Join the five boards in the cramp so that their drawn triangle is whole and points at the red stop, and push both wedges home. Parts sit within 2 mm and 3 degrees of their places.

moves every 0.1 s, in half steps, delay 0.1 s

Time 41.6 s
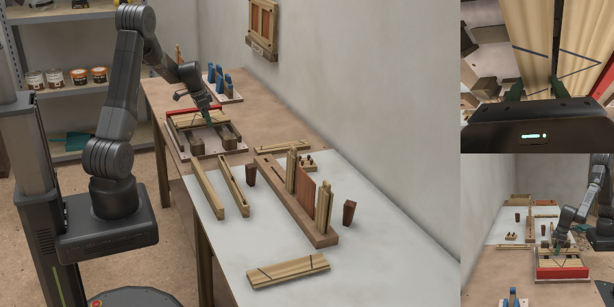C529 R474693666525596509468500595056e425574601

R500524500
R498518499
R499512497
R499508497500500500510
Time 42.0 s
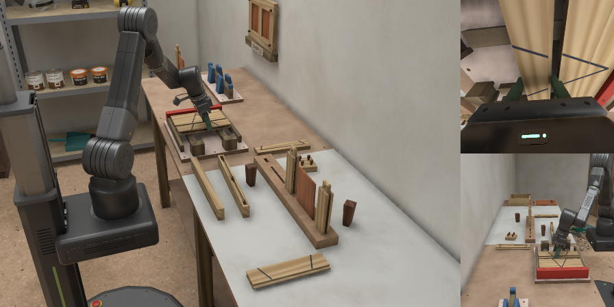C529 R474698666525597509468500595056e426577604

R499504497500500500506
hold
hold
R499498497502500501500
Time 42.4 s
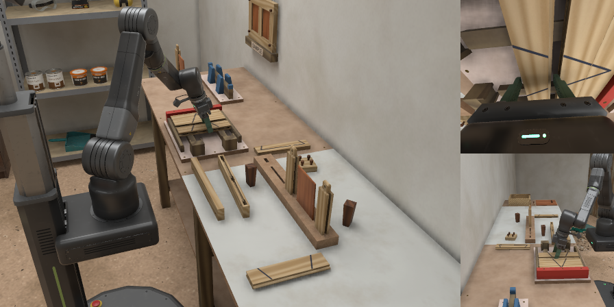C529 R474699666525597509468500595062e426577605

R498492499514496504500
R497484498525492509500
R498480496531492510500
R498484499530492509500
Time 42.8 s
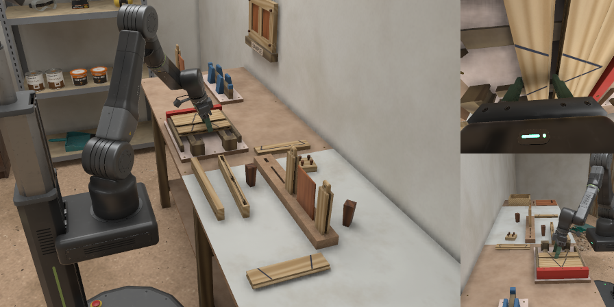C529 R474697666520596522465486593062e427575601

R494490510517494506500
R492496521
R490500524
R491498523
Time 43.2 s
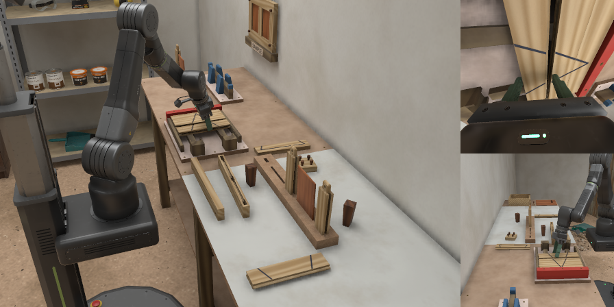C529 R473696668516594532463476590064e428573598

R491498523
R495500511
R495500511504500500500
hold
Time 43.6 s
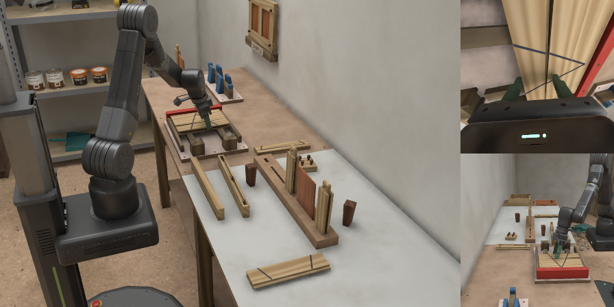C529 R472696671516593532463476590063e427574600

hold
hold
R499498497
R502496489
R504482482
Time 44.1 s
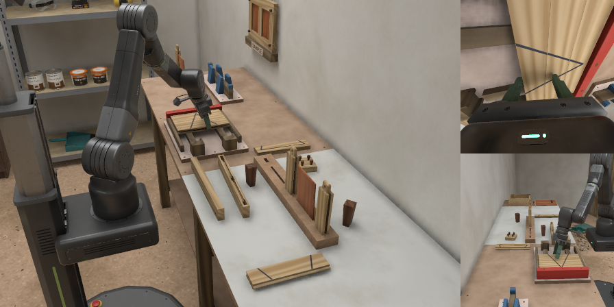C529 R472696671516593533463475589062e427573599

R505470473
R513468449502504501500
R520476425501510503500
R524484407500524507500
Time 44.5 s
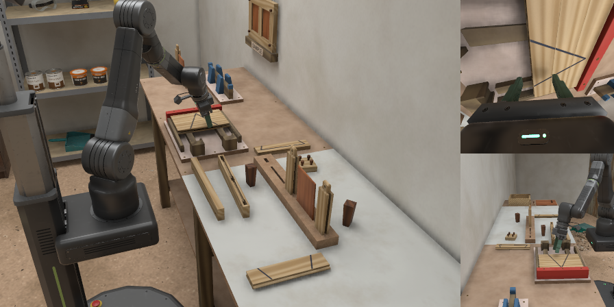C529 R474690663516593533465474590062e427570593

R526492396501538510500
R528496393503546511500
R528498393504548512500
R527498395504550512500
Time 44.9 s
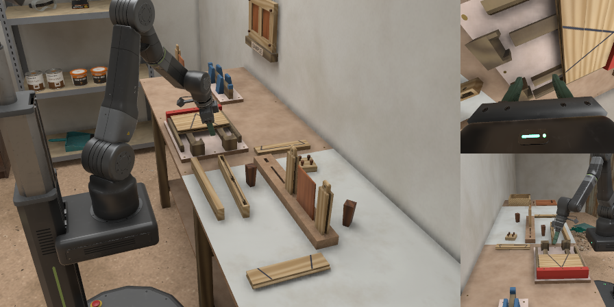C529 R480689641518594530494471595062e428564582

R527498395504550512500
R527500395505548510500
R527500395505548510500
R527498395505548510500
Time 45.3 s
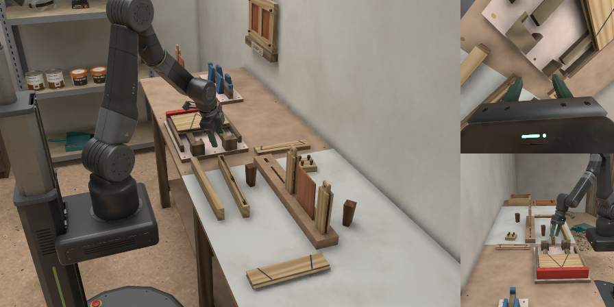C529 R487689618520594527532468589062e429560571

R529498396505548510500
R529500396505548510500
R527500395505548510504
R527500395508548510500
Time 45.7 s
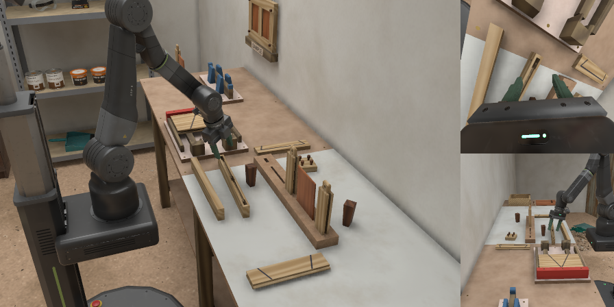C529 R493689595521595524565468569062e430558561

R529500396509550508506
R529500396507550507500
R527500395509548505500
R527498395511548505500
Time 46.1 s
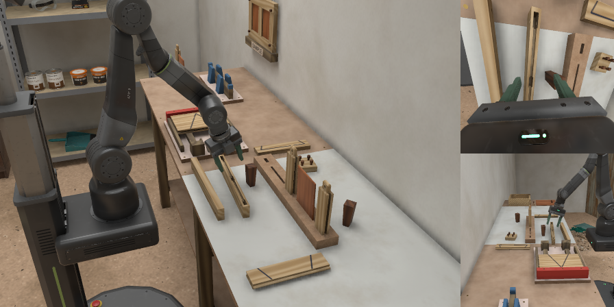C529 R499689572524594522587469538068e432557553

R530498394511548505504
R530500394510548504500
R529500396510548504500
R529500396510548504500
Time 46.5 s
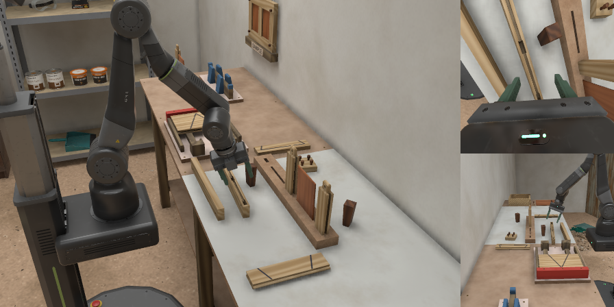C529 R506689549529593521595470501072e435558546

R529500396511548505505
R529500396511548505500
R529500396511548505500
R529500396512546503500
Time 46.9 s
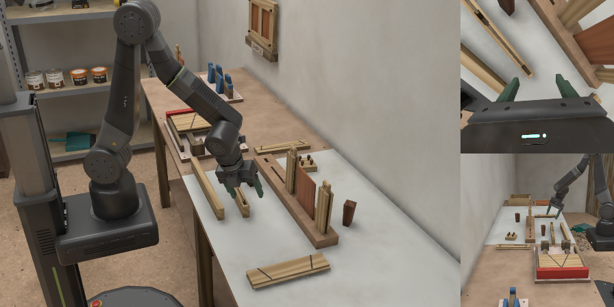C529 R512689526533593519590476464077e440559537

R526500396514546504500
R526498396514546504500
R528498397514546504500
R528500397514546504500
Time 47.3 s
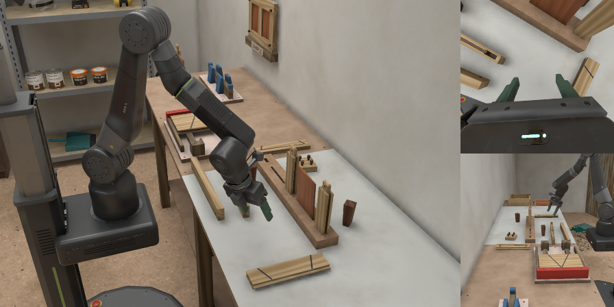C529 R519689503536592517572484433077e447562527

R528500397514544504500
R527500399515544502500
R527504402513542501500
R531518416511534502500
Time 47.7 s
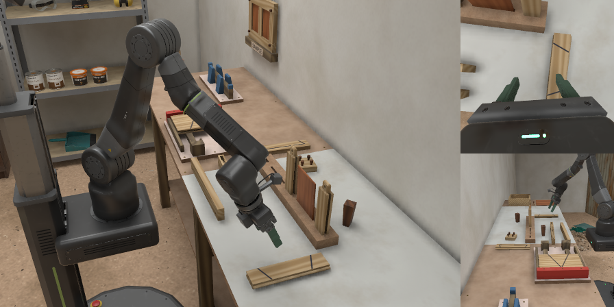C529 R525689481539591515546496411077e453567516

R531530434507522500500
R528534463503512499500
R519532488
R512524500
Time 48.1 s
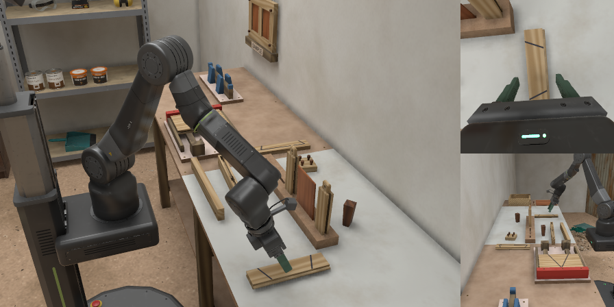C529 R532696468540590514532501405077e461575506

R505514503
R502506504
hold
hold
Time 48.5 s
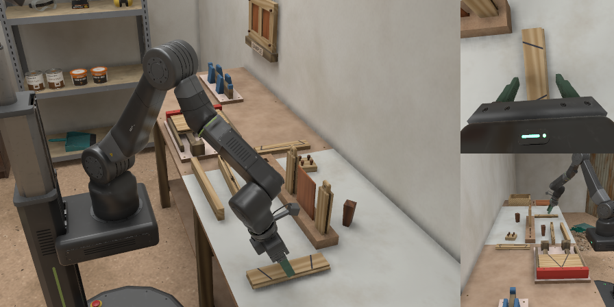C529 R533699469540590514532500405077e464577505

hold
hold
hold
R495498504
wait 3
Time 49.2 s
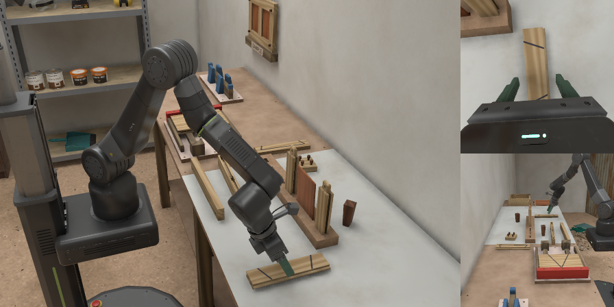C529 R533699469540590514532500405077e463577506

R506516506
R513532510
R517536510
R514532508
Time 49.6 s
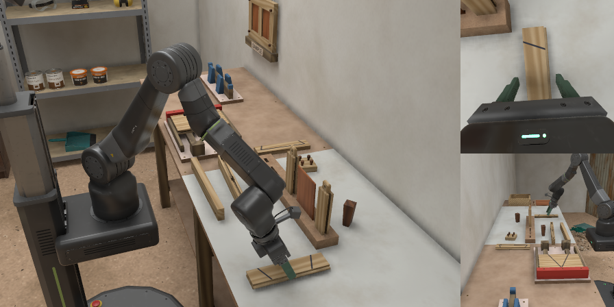C529 R536704470540590514532500405077e467580505

R509524505
R505514503500500500468
R501506503
hold
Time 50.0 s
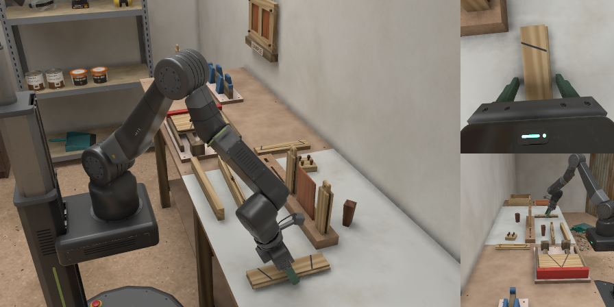C529 R537708471540591514532500405077e470582504

hold
hold
hold
R499494502
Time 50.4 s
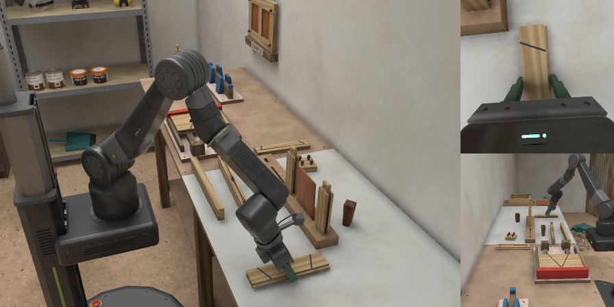C529 R537709471540590514532500405056e470583504

R499480502
R497460501
R497436501
R496418507500496500500
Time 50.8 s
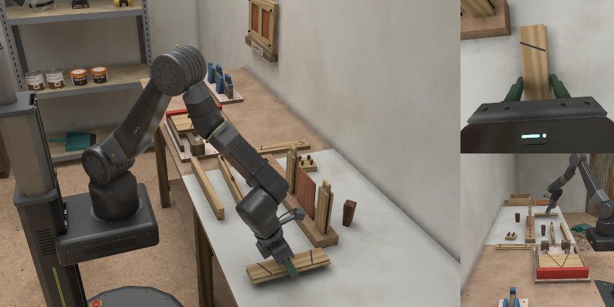C529 R537703471540591514532500405056e468581505

R488410535500482500500
R478412566500466500500
R467436595501452498500
R462466611501442498500
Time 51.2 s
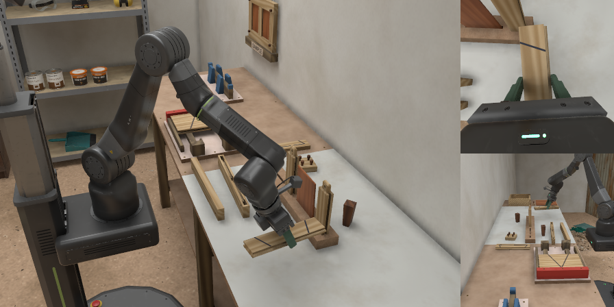C529 R534684481537591520549500413056e458571513

R461488617500440500500
R459496620502440501500
R458498622502438501500
R458500622502438501500
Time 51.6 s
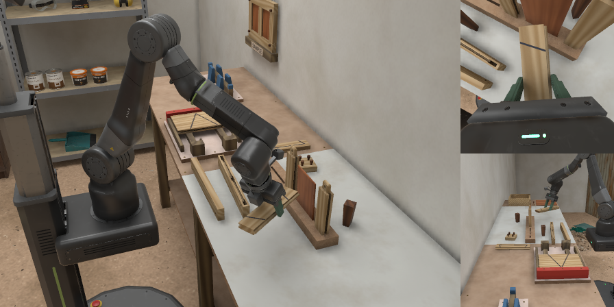C529 R525682506525590535582500443056e453566522

R456500621500440500500
R457500619500440500500
R457500619502440501500
R458500622502440501500
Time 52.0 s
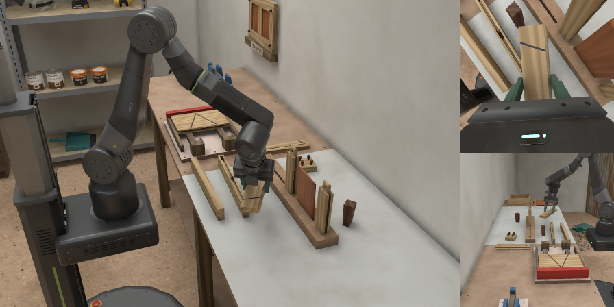C529 R516682532507591542599500485056e450563532

R458500622500440500500
R456500621500438500500
R457498619502440501500
R458498618502440501500
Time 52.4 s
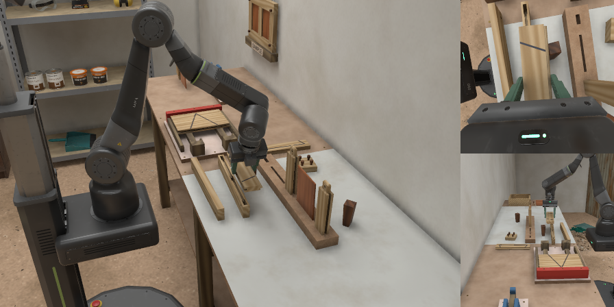C529 R507682558487591540595500531056e449563543

R457500616503440499500
R455500618503440499500
R457498619502440501500
R458498618500440500500
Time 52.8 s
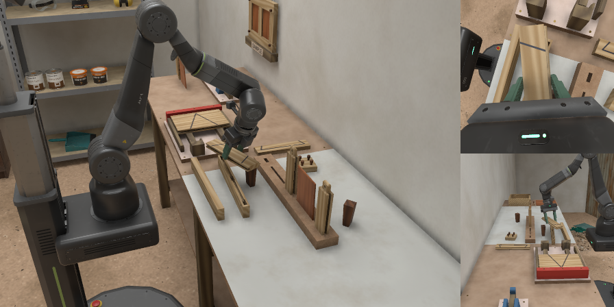C529 R498682584470590531572500570056e449563555

R457500616500440500500
R457500616502442501500
R458500615502442501500
R458498615502442501500
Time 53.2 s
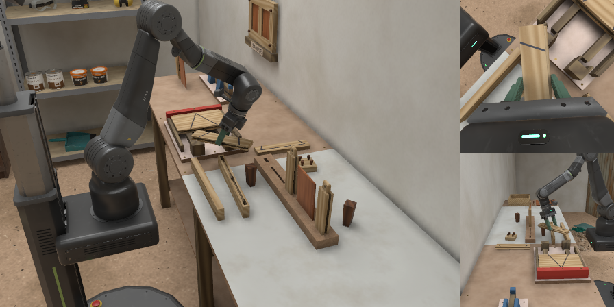C529 R487682613459590512528500596056e448568574

R458498615502442501500
R459500613500442500500
R459502609501444498500
R460506602503452499500
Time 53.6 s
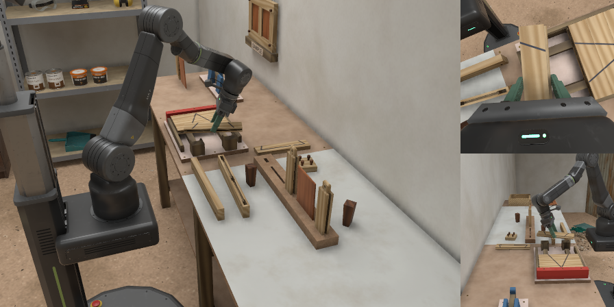C529 R479682635457590494489501599056e446573588

R469520582502468501500
R479534557502484501500
R489536529502494501500
R495530509
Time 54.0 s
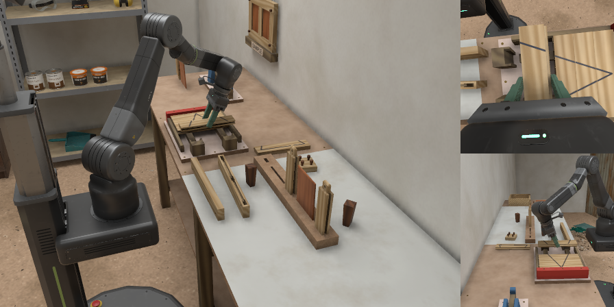C529 R473688652459590486468500595056e444582602

R497520501
R498512499
hold
hold
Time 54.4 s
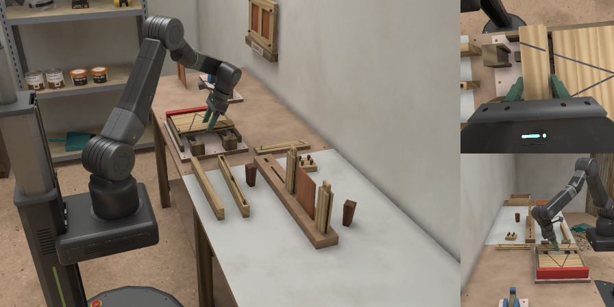C529 R473692653459590486468500595056e445584605

hold
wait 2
R499498494
R500498493
hold
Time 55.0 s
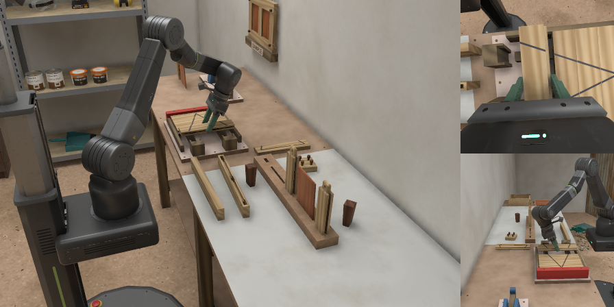C529 R473692652459590486468500595056e445584605

hold
hold
R501510498
R501522498501502498500
R499524497
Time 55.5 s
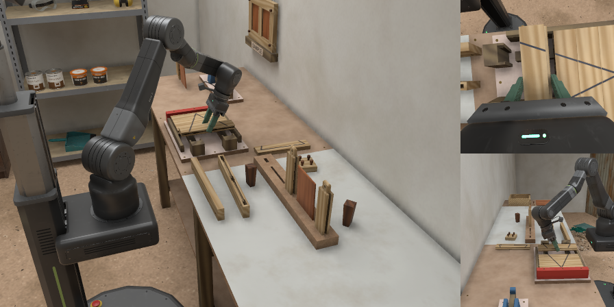C529 R473694652459590486468500595056e446585606

R498518499
R498512499
R498510499501500498510
R499504497500500500506
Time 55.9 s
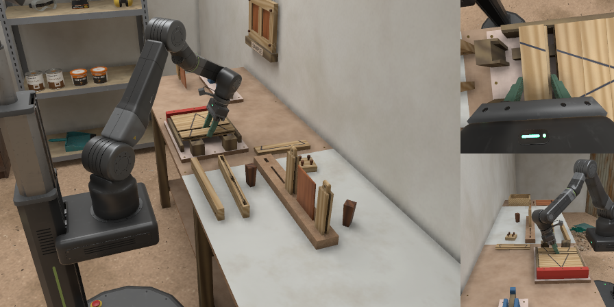C529 R473698652460591487469500595056e446586607

hold
hold
R499498497503500499500
R501492498514506504500
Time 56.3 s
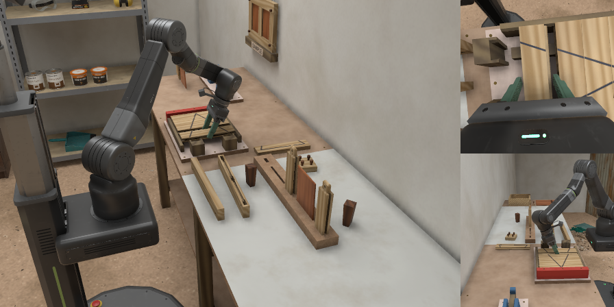C529 R473699652460591487469500595062e447587607

R501484498525512509500
R503482499530514509500
R502484501528514508500
R497490512517508506500
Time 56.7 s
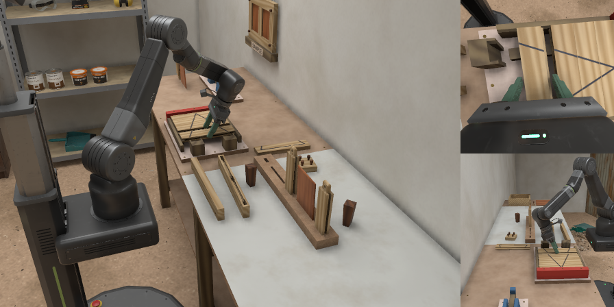C529 R474696652454589507477481596062e449582600

R492496521
R490498524500500500500
R490498520
R493498515
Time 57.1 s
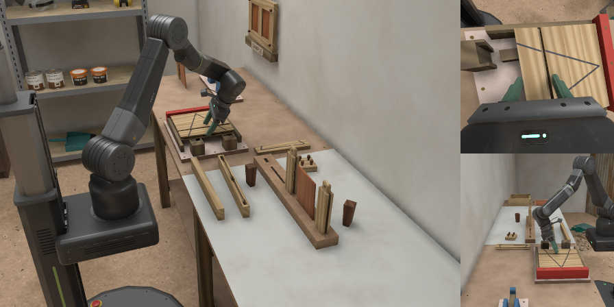C529 R473696656453587512480476595062e449583601

R496500510
hold
hold
R500498496
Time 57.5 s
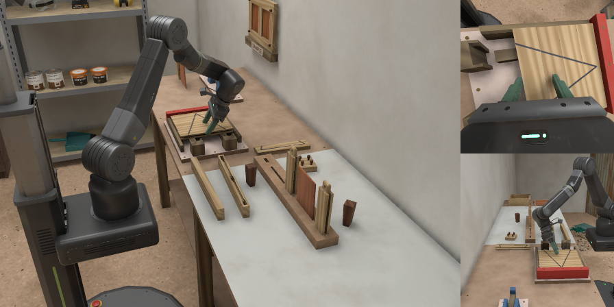C529 R472696658453588511480477595063e448583602

R502494489
R505478489
R511460490
R533452488501500494500
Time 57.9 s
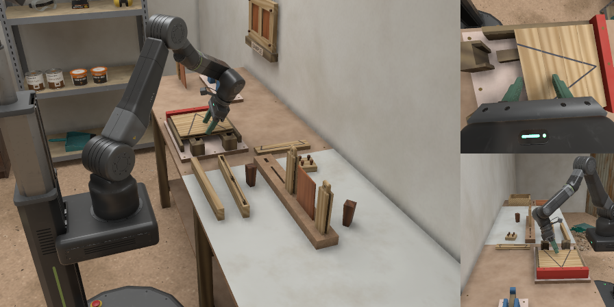C529 R472694657453587512480476595062e448582601

R561454481502502489500
R586466475503502483500
R600480470503502476500
R608490470501502472500
